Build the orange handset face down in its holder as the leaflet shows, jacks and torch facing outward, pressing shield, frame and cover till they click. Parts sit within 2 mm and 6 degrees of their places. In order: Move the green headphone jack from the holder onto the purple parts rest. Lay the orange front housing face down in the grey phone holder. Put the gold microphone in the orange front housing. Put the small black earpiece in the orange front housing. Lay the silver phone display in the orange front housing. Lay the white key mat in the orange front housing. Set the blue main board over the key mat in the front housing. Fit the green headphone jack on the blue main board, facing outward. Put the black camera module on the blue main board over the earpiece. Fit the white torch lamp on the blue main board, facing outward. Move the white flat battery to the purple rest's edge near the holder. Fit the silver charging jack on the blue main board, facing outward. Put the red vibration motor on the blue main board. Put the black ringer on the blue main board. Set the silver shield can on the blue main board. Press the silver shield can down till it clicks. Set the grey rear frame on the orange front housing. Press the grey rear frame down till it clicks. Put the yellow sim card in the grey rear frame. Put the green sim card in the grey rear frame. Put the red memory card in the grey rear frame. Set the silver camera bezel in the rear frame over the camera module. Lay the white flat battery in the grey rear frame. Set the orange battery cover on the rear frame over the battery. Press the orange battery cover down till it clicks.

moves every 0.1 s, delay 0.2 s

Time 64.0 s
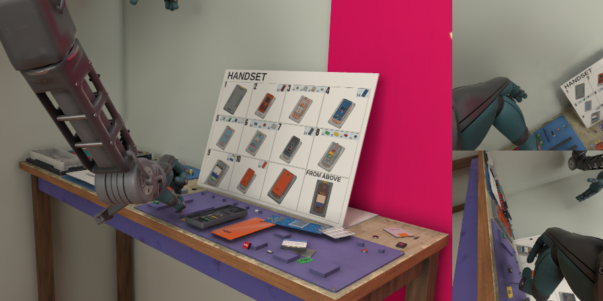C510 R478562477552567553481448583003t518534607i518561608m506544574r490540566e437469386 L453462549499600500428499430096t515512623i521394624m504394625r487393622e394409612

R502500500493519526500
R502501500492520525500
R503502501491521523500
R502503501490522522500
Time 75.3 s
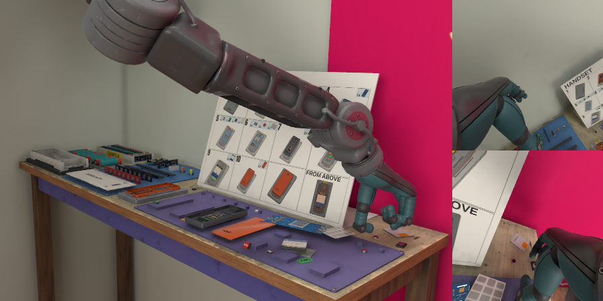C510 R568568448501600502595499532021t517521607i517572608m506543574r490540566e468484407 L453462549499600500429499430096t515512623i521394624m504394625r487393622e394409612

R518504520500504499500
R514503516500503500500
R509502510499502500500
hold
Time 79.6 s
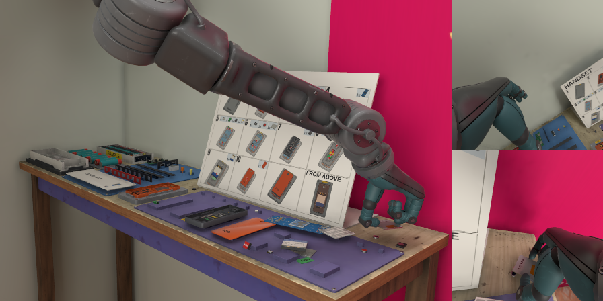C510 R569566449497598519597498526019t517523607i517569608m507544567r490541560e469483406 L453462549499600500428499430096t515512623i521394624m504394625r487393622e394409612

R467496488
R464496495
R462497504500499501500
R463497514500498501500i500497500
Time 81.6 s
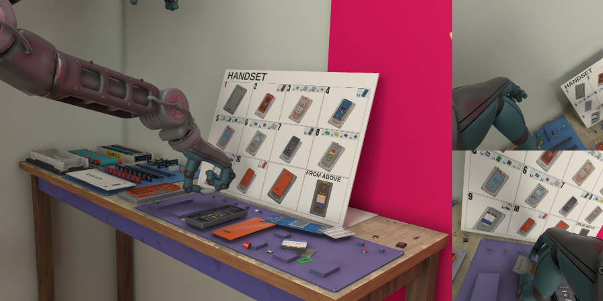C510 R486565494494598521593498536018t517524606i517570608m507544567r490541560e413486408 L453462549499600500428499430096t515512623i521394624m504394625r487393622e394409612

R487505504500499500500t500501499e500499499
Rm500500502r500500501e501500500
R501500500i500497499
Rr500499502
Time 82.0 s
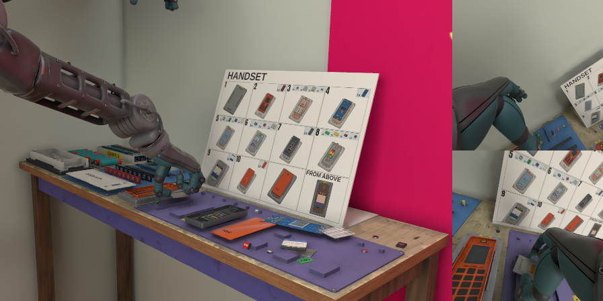C510 R473568499494597522593498537018t517524606i517570608m507544565r490542558e410485407 L453462549499600500428499430096t515512623i521394624m504394625r487393622e394409612

R501500500
hold
R502500500
hold
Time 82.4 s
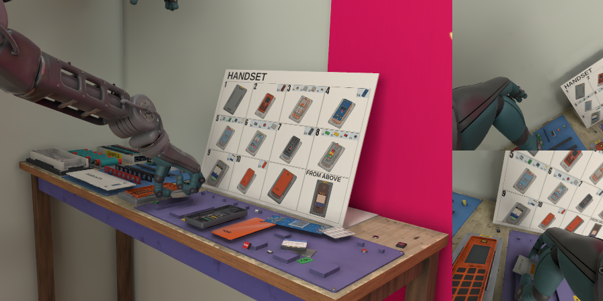C510 R473568499493597522593498537019t517523606i517570608m507544567r490541560e410485407 L453462549499600500428499430096t515512623i521394624m504394625r487393622e394409612

hold
hold
R499503499504501502500
R498506498508501503500
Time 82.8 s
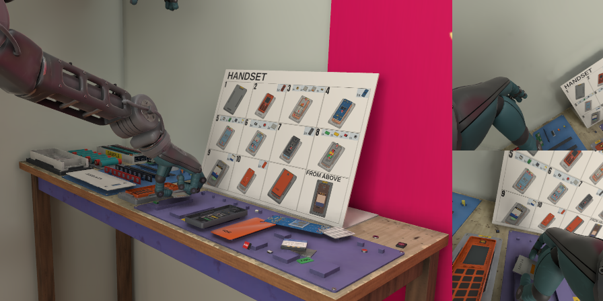C510 R474568499493597522593498537019t517523606i517570608m507544567r490541560e411485407 L453462549499600500428499430096t515512623i521394624m504394625r487393622e394409612

R499506498507501502500
R499504500
hold
hold
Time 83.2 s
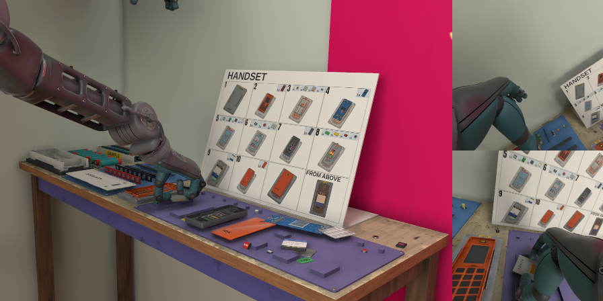C510 R473570498491595530593498536019t517523606i517570608m507544567r490541560e412484406 L453462548499600500428499430096t515512623i521394624m504394625r487393622e394409612

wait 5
R499500500
hold
hold
hold
Rt500501500i500498500
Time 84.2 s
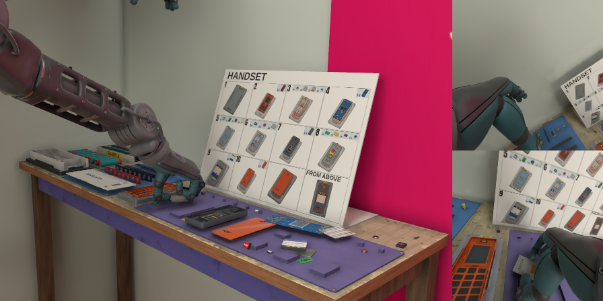C510 R473570499491595530593497536019t517523606i517570608m507544567r490541560e411484406 L453462549499600500428499430096t515512623i521394624m504394625r487393622e394409612

Rt500501500i500499500
Rt500498500i500502500
hold
Ri500503500
Rm500499503r500499503
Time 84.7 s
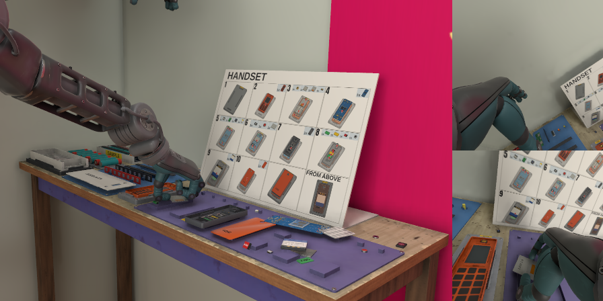C510 R473570499491595530593497536019t517523606i517570608m507544567r490541560e411484406 L453462549499600500428499430096t515512623i521394624m504394625r487393622e394409612

R500499500i500501499m500499505r500499504
R500497500i500500499m500500505r500499504
R500492500m500500504r500500503
R500486500
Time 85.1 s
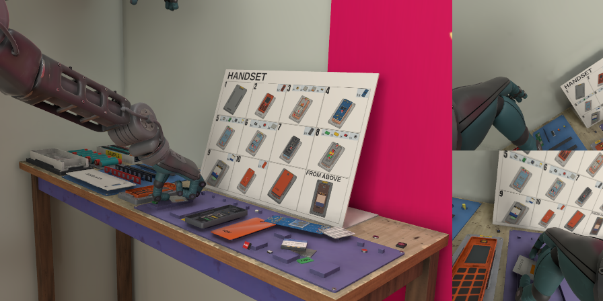C510 R473570499491595530593497536021t517521606i517573608m507543570r490540562e411484406 L453462549499600500428499430096t515512623i521394624m504394625r487393622e394409612

R500487500m500500502
R500493500r500500501
hold
hold
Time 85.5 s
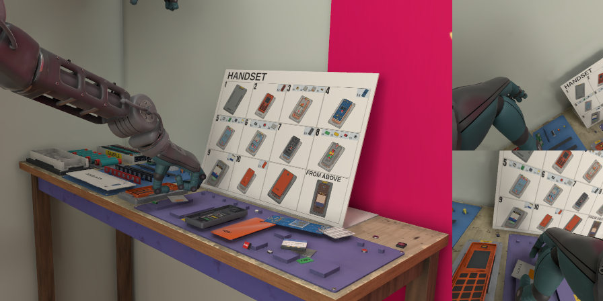C510 R473566499491595530593497536021t517521606i517573607m506543574r490540565e411483404 L453462549499600500428499430096t515512623i521394624m504394625r487393622e394409612

hold
R500499500499491497500t499496500i499504500
R499498500498482494500
R500498499498476492500
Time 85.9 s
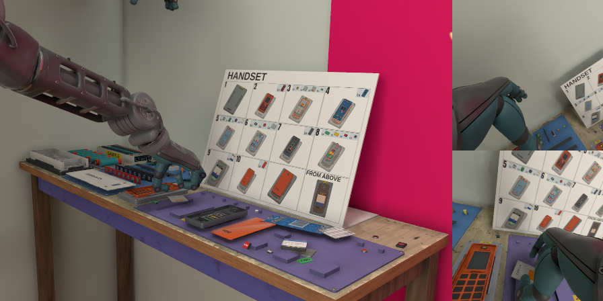C510 R473565499491595530593497537022t517521606i517573607m506544574r490540566e411483404 L453462549499600500428499430096t515512623i521394624m504394625r487393622e394409612

R499499500497473492500
R499500500497472492500
R500500500497471493500
R498501500497471494500
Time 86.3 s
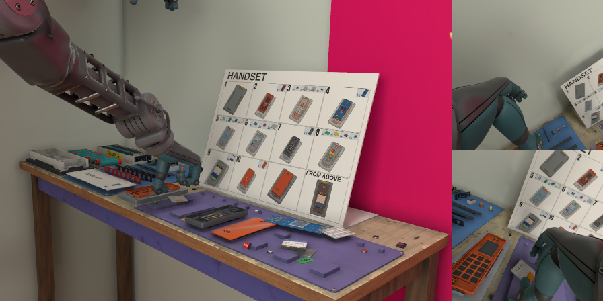C510 R472565499493597522573490567027t516518606i516576607m506544574r490540566e428480396 L453462549499600500428499430096t515512623i521394624m504394625r487393622e394409612

R499501501496471494500
R498501501496471494500
R499501501496470495500
R499502500496470496500
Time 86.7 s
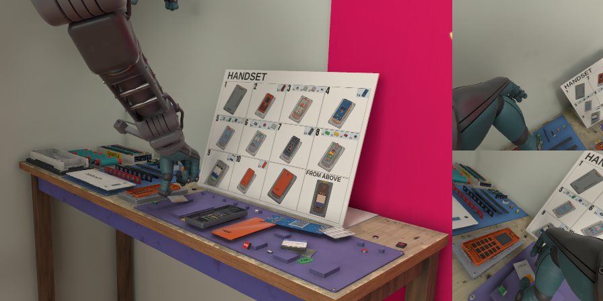C510 R471566499495599515539488591027t516518606i516576607m506544574r490540566e455474392 L453462549499600500428499430096t515512623i521394624m504394625r487393622e394409612

R500502500496471496500
R499502500496473497500e548483525
R499502500496475498500e538486524
R498503501496477499500
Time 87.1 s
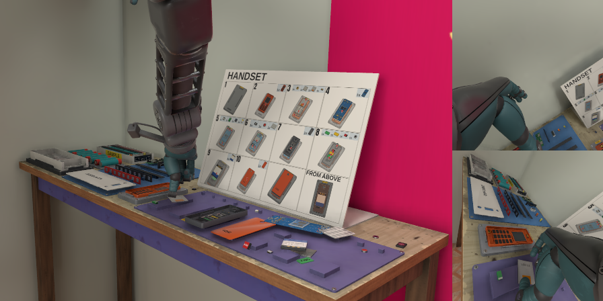C510 R471567498498600507497493600027t516518606i516576607m506544574r490540566e482465399 L453462549499600500428499430096t515512623i521394624m504394625r487393622e394409612

R499503501497481499500
R499502501498487499500
hold
hold
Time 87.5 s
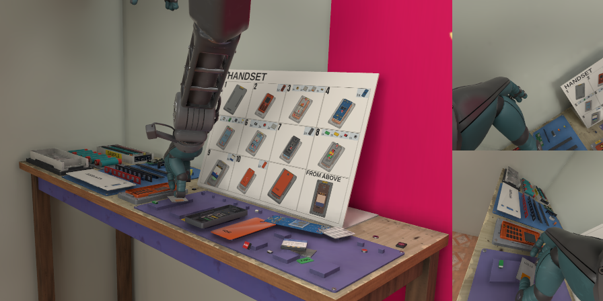C510 R470568498499600502467498594027t516518606i516576607m506544574r490540566e496460409 L453462549499600500429499430096t515512623i521394624m504394625r487393622e394409612

hold
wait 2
R500504500
R500508501500499500500
R500509501
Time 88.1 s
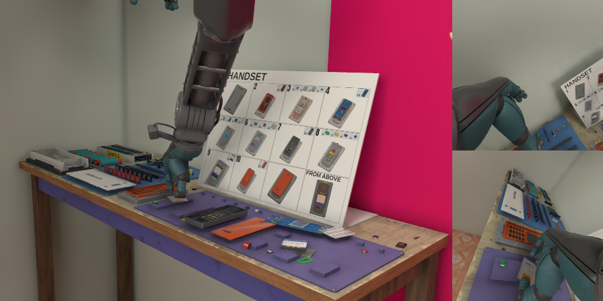C510 R470568498499600501465499594027t516518606i516576607m506544574r490540566e497460411 L453462549499600500428499430096t515512623i521394624m504394625r487393622e394409612

R500507500
R500504499
hold
hold
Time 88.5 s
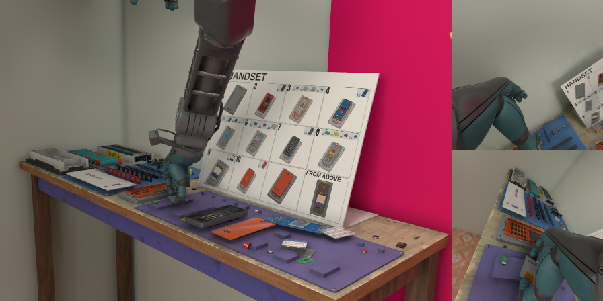C510 R470571498499600501464498593027t516518606i516576607m506544574r490540566e498461413 L453462549499600500429499430096t515512623i521394624m504394625r487393622e394409612

Rt501505500i501495500
hold
Ri500495500
Rt499500500i500499500
Rt499502499i500497499m500500499r500500499
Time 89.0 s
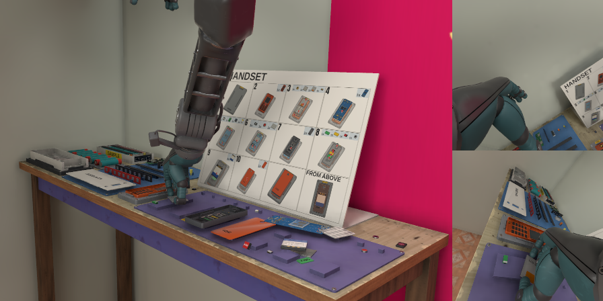C510 R470571498499600501464499593024t517519606i517573608m506544574r490540566e497462413 L453462548499600500428499430096t515512623i521394624m504394625r487393622e394409612

Rt500504499i501496499m500500497r500500497
hold
Ri501495498m500500497r500500497
R500500500t500505499m500500497r500500497
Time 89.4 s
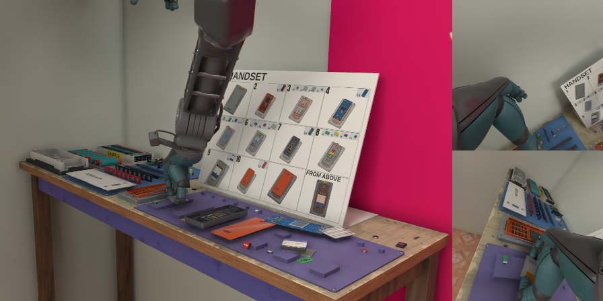C510 R470571498499600501464499593024t516519607i517573608m507544572r490540564e497462413 L453462549499600500428499430096t515512623i521394624m504394625r487393622e394409612

R500498500t500506499i500494498m500500497
R500495500m500500497r500500497
R500489500
R500486500i501494498m500500497r500501497
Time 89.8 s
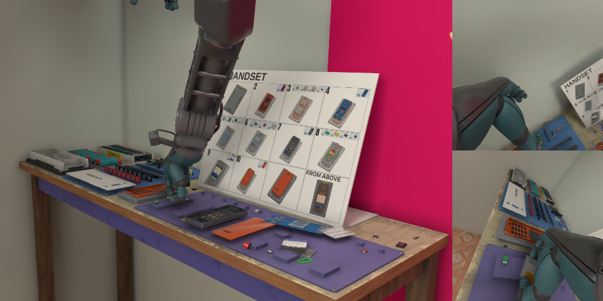C510 R470571498499600501464499593024t516519607i516573608m507544569r490540561e498461413 L453462549499600500428499430096t515512623i521394624m504394625r487393622e394409612

R500490500
R500496500m500500497r500501498
hold
hold
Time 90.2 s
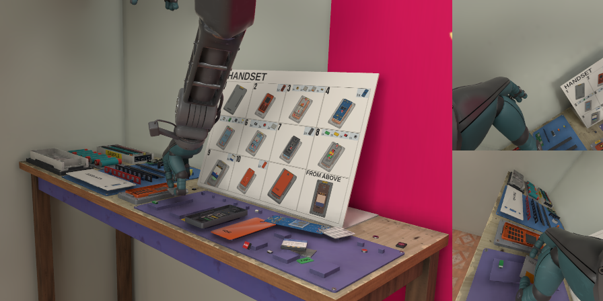C510 R470566498499600501464499593024t516519607i517573608m507544565r490541558e498459411 L453462549499600500428499430096t515512623i521394624m504394625r487393622e394409612

R496497506500509501500m500501498r500501499
R493494512500518501500
R490494516500525501500
R492496519501529501500
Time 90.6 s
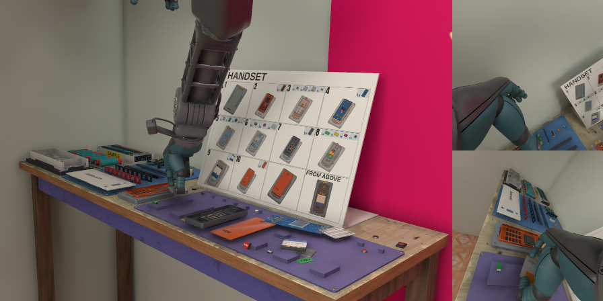C510 R469565500499600501472498596024t516519607i517573608m507544563r490542556e497460410 L454462549499600500428499430096t515512623i521394624m504394625r487393622e394409612

R492499520501531501500
R491500520500532500500
R490501521500532500500
R490501521500532500500e437538506
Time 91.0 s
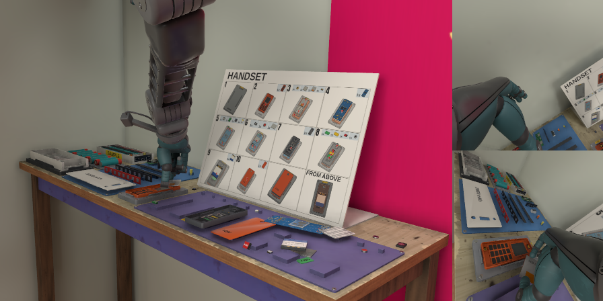C510 R466564507497600503512498599025t516519607i517573608m507545562r490542556e480472403 L453462549499600500428499430096t515512623i521394624m504394625r487393622e394409612

R490503521500531501500
R490504521500530501500
R490506518500526501500
R492507514500520500500
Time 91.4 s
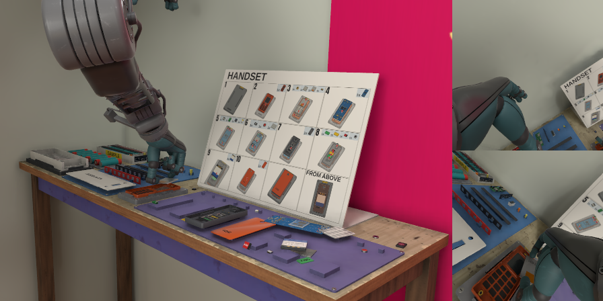C510 R462565515497600504555498584025t516519607i517573608m507545562r490542556e455487405 L453462549499600500428499430096t515512623i521394624m504394625r487393622e394409612

R496505509500512500500
hold
hold
hold
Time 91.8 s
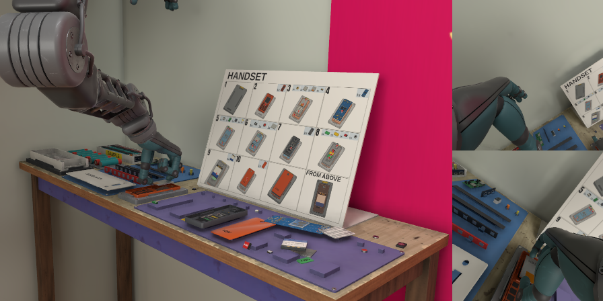C510 R460567520497600505574499567025t516519607i517573608m507545562r490542556e436495412 L453462549499600500428499430096t515512623i521394624m504394625r487393622e394409612

R500503500500501500500
R500505500501502500500
R500505500
R500503500
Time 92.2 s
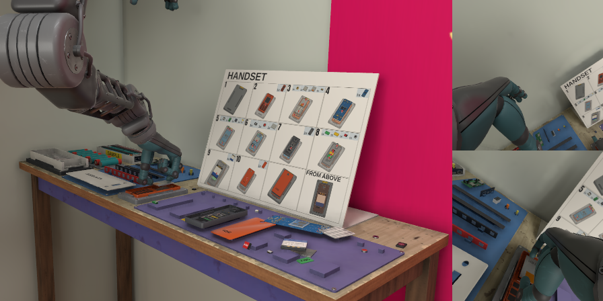C510 R460568520497600505575499567025t516519607i517573608m507545562r490542556e436495413 L453462549499600500428499430096t515512623i521394624m504394625r487393622e394409612

hold
hold
R500500501
hold
hold
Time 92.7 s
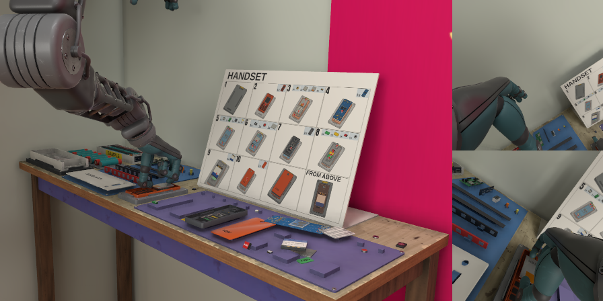C510 R460569520497600506575498566025t516519607i517573608m507545562r490542556e435495413 L453462549499600500428499430096t515512623i521394624m504394625r487393622e394409612

hold
R500501499
R500501499499501501500
hold
R500499500500500500500
hold
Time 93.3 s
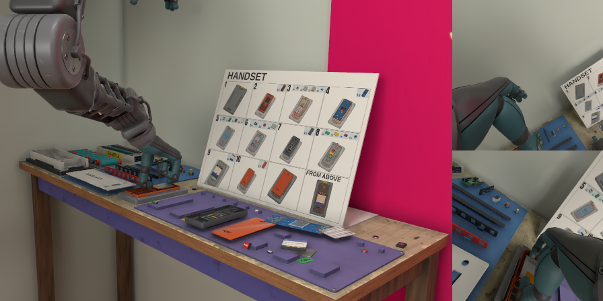C510 R460569520497600505575499566025t516519607i517573608m507545562r490542556e435495414 L453462549499600500428499430096t515512623i521394624m504394625r487393622e394409612

R500500500
Rt501504498i501496499r500501500
Rt500502500i500499500r500501500
Rt500499500i500501500r500499500
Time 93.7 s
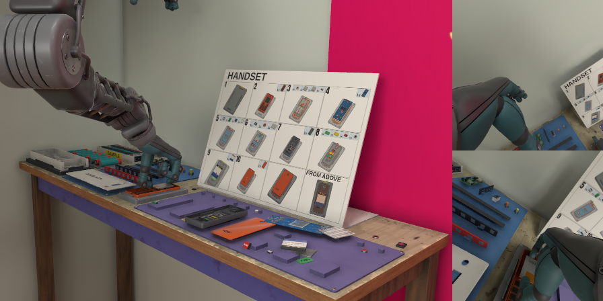C510 R460569520497600505575499566025t516519607i517573608m507545562r490542556e435495413 L453462549499600500428499430096t515512623i521394624m504394625r487393622e394409612

Rt499498501i500502500r500499500
Ri500502500
Rt500499500i500502500m500499504r500499504
Rt500500499m500499506r500499505
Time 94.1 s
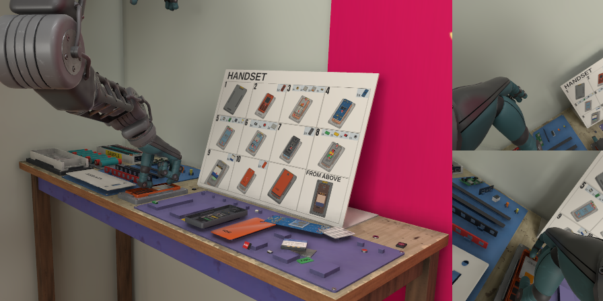C510 R460569520497600505575499566026t516519607i517574608m507545562r490542556e435495414 L453462549499600500428499430096t515512623i521394624m504394625r487393622e394409612

R500498500m500500507r500499507
R500494500m500500506r500499506
R500489500m500500506
R500486500
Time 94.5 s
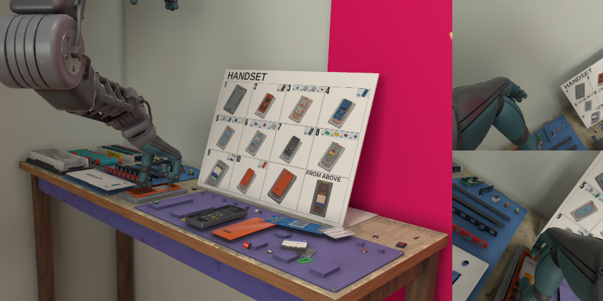C510 R460569520497600505575499566027t516518607i517576608m507544568r490541561e435495414 L453462549499600500428499430096t515512623i521394624m504394625r487393622e394409612

R500490500r500500501
R500496500
hold
hold
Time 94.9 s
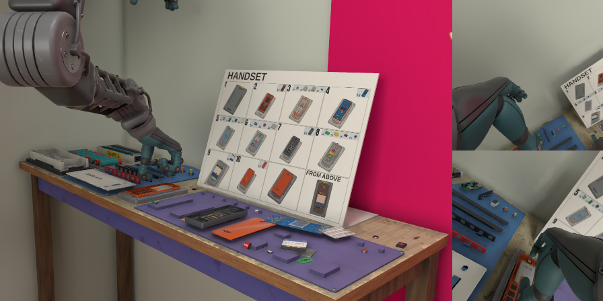C510 R460564520497600505575499566027t516518607i517576608m507544574r490540565e435495412 L453462549499600500428499430096t515512623i521394624m504394625r487393622e394409612

R501495483500501500500t500498500i500501500
R502491466
R507491451499502499500i499501500e508469461
R514492448499503499500e512465460
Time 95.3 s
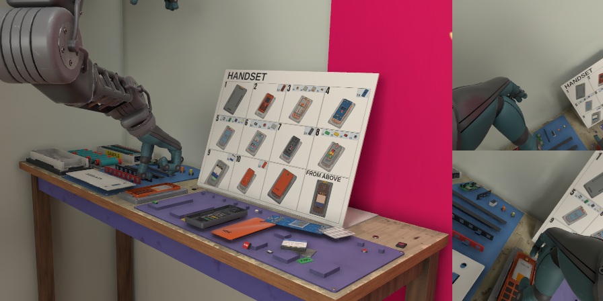C510 R460563516497600505576499565028t516517607i517576608m507544574r490540566e435493410 L453462549499600500429499430096t515512623i521394624m504394625r487393622e394409612

R523494448499503499500
R529496450499503499500
R534498454500503499500
R538499457500504499500e521467478
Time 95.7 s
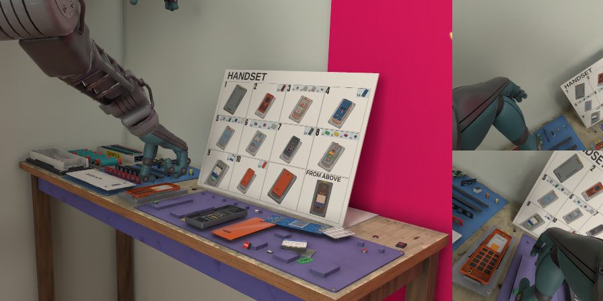C510 R467560495498600504578499563029t516516607i516577608m507544574r490540566e439479394 L453462549499600500428499430096t515512623i521394624m504394625r487393622e394409612

R541500458499504499500
R543501460499503499500
R544501463499503499500
R545502464499503499500e519478493
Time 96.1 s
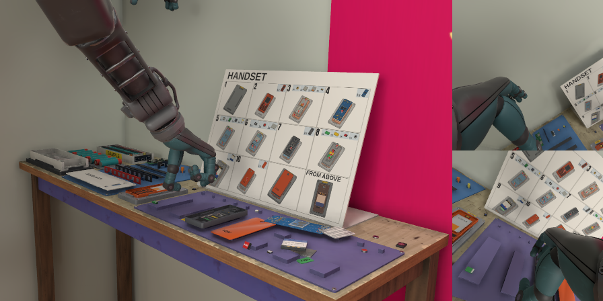C510 R483559477499600504581498559029t516516607i516577608m507544574r490540566e448465385 L453462549499600500428499430096t515512623i521394624m504394625r487393622e394409612

R547502466499504499500e521481496
R549503468499504499500e521485499
R550504472499503499500e522489502
R551505475499503498500e524493505
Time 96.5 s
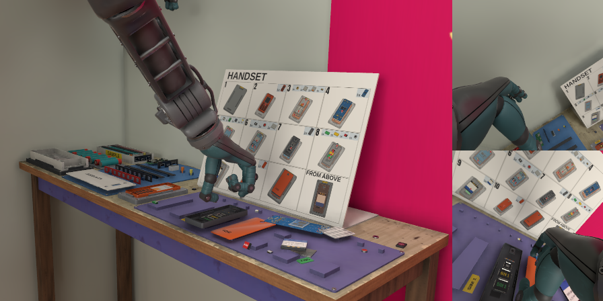C510 R503560463500600503584498555029t516516607i516577608m507544574r490540566e456456382 L453462549499600500428499430096t515512623i521394624m504394625r487393622e394409612

R553506479500503498500
R555507483500503499500
R555509489499503499500
R554510494
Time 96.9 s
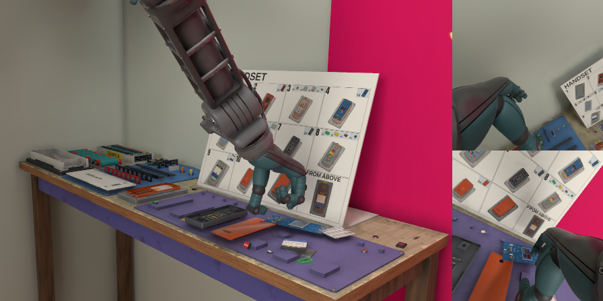C510 R524563453502600502586497551029t516516607i516577608m507544574r490540566e466452384 L453462549499600500428499430096t515512623i521394624m504394625r487393622e394409612

R545510498500502499500
R535508500
R518505501
hold
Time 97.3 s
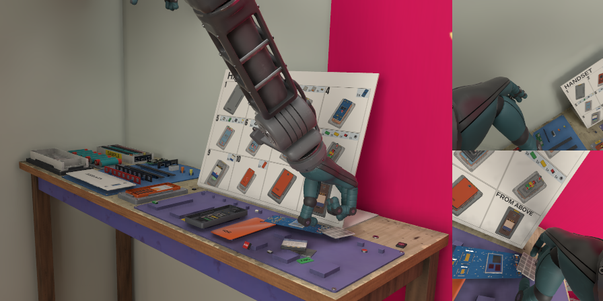C510 R545567451503600502587496549029t516516607i516577608m507544574r490540566e479454391 L453462549499600500428499430096t515512623i521394624m504394625r487393622e394409612

hold
hold
hold
hold
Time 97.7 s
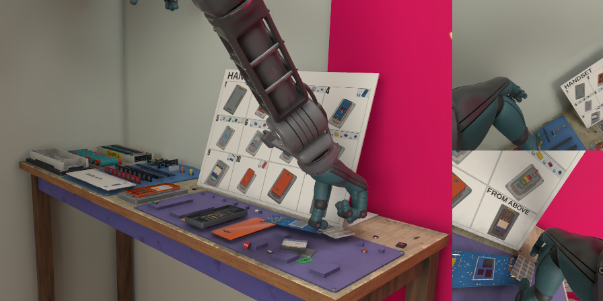C510 R548568451503600502587496549029t516516607i516577608m507544574r490540566e482455393 L453462549499600500428499430096t515512623i521394624m504394625r487393622e394409612

R500505501499500501500
R500509501498501501500
R501508501498501501500
R499507501
hold
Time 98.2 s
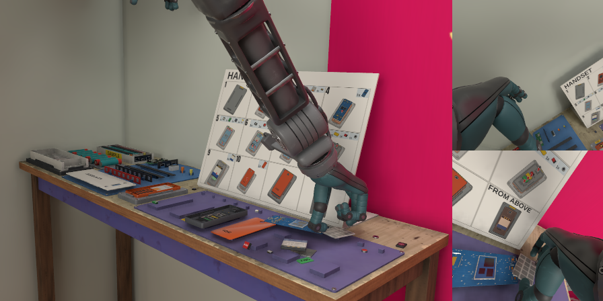C510 R548570452502600500588498548029t516516607i516577608m507544574r490540566e482457394 L453462549499600500429499430096t515512623i521394624m504394625r487393622e394409612

hold
hold
Rt500505500i500495500
hold
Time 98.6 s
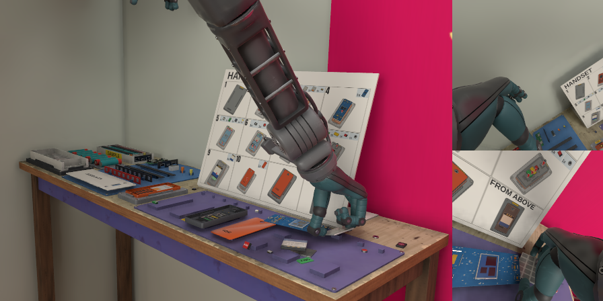C510 R548571452502600499588499548029t516516607i516577608m507544574r490540566e482458395 L453462549499600500428499430096t515512623i521394624m504394625r487393622e394409612

Ri501495500
Rt500501499i500499499
Rt500504498i500496498m500500498r500500498
Rt501506498i501495498m500500497r500500497
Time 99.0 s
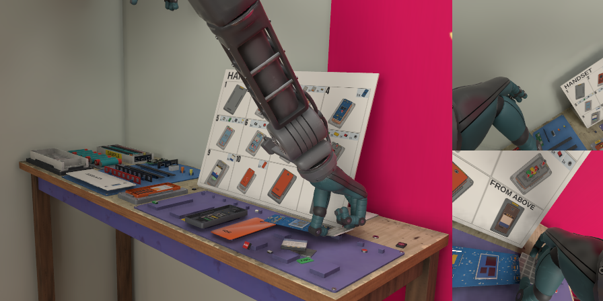C510 R548571452502600499588499548026t516518607i516574608m507544574r490540566e482458395 L453462549499600500428499430096t515512623i521394624m504394625r487393622e394409612

Rm500500497
Ri501494499m500500497r500500497
Rm500500497r500500497
R500499500m500500497
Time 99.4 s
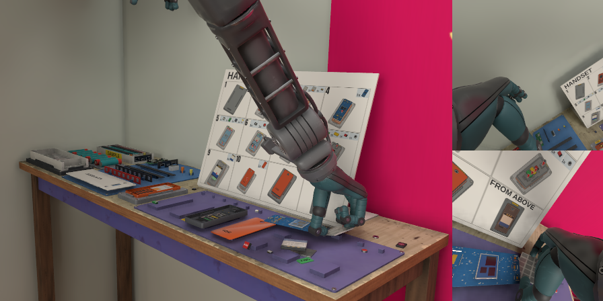C510 R548571452502600499588499548025t517519607i517574607m507544571r490540563e482458395 L453462549499600500428499430096t515512623i521394624m504394625r487393622e394409612

R500497500m500500497r500500497
R500496499
R500495499m500500497r500501497
R500497500
